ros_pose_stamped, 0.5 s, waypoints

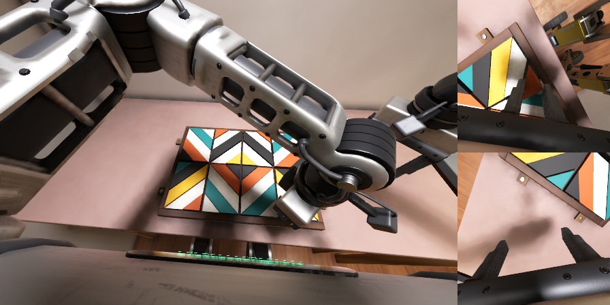R 320 -300 130, 0 0 -100, 72 70 0, 90. L 212 -119 72, 0 1 -100, -71 71 1, 29. Base. Head 4 55. Camera 112 5 415, 57 4 -82, 7 -100 0
right_pose: {position: {x: 0.3203, y: -0.3002, z: 0.1302}, orientation: {x: 0.389, y: 0.921, z: -0.001, w: 0.001}}
right_gripper: {position: 0.0897}
left_pose: {position: {x: 0.2121, y: -0.1193, z: 0.0716}, orientation: {x: -0.382, y: 0.924, z: 0.005, w: 0.001}}
left_gripper: {position: 0.0292}
base: {forward: 0.0000, left: 0.0000, turn_left: 0.000}
head: {pan: 0.070, tilt: 0.959}

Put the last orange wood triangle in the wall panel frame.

right_pose: {position: {x: 0.3205, y: -0.3000, z: 0.1303}, orientation: {x: 0.390, y: 0.921, z: 0.000, w: 0.001}}
left_pose: {position: {x: 0.2122, y: -0.1234, z: 0.0620}, orientation: {x: -0.377, y: 0.926, z: 0.001, w: 0.001}}
left_gripper: {position: 0.0001}
base: {forward: 0.0001, left: 0.0001, turn_left: 0.000}
head: {pan: 0.069, tilt: 0.958}
